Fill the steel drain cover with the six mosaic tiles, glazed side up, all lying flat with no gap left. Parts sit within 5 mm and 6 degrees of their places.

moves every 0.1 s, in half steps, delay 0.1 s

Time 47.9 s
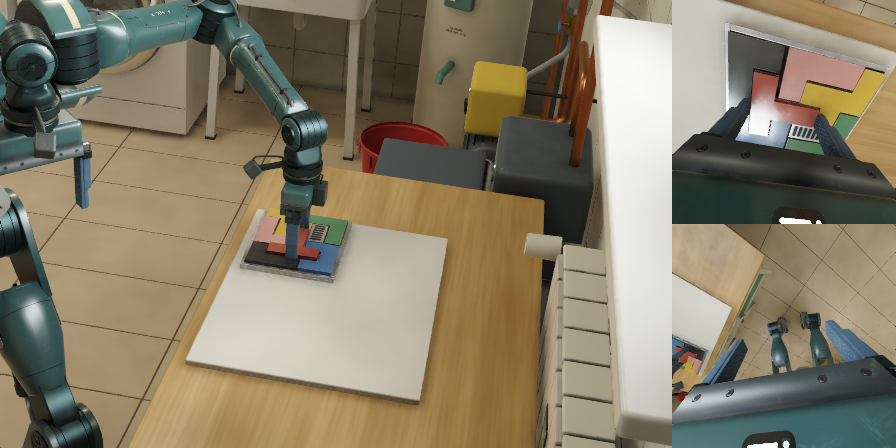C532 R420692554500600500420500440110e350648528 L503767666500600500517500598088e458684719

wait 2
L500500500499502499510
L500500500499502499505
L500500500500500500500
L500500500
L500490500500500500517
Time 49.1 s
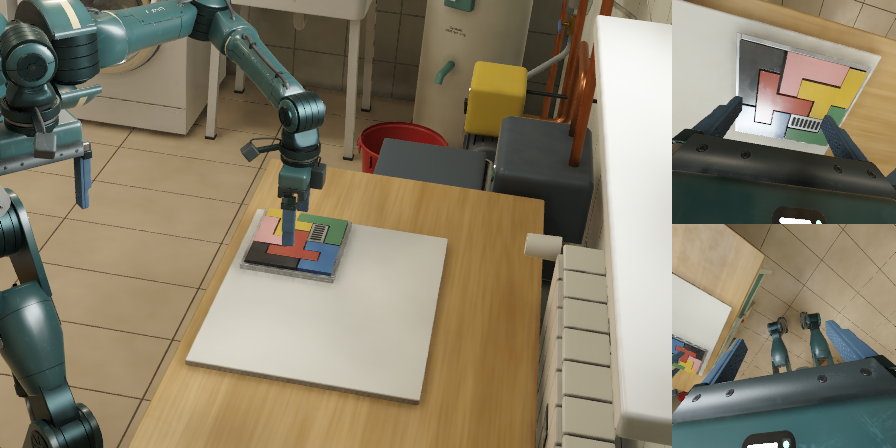C532 R420692554500600500420500440110e350648528 L501756666500600500518500598110e454684722

L434428496e463510523
L445444496e473508516
L460462497
L477480497
L490492499
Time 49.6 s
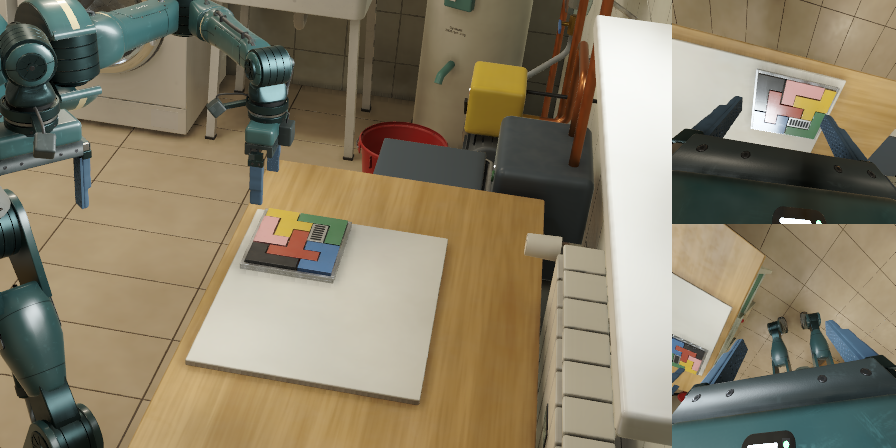C532 R420692554500600500420500440110e350649529 L486738665501600500518500598110e445686728

L497498500
hold
hold
L500500500
hold
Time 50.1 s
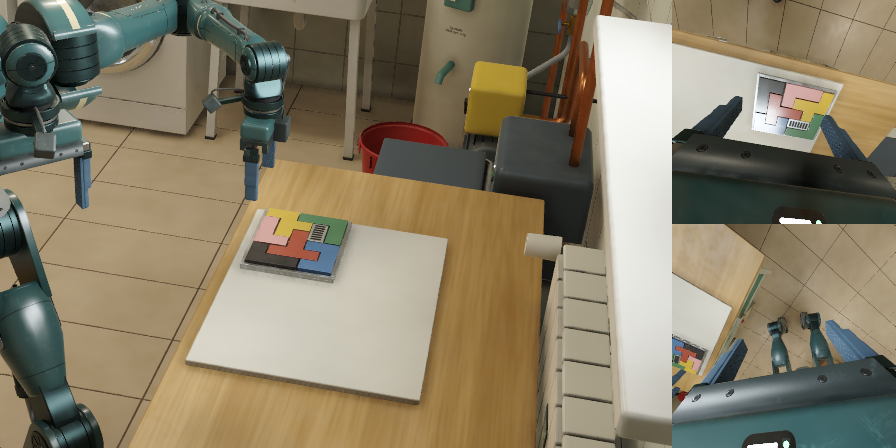C532 R420692554500600500420500440110e350649529 L486737665500600500518500598110e445686728

hold
hold
hold
hold
hold
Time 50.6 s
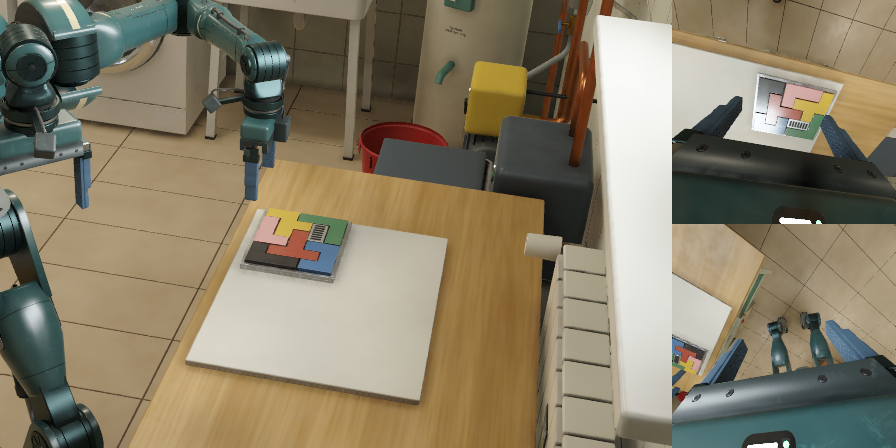C532 R420692554500600500420500440110e350649529 L486737664500600500518500598110e445686728

done
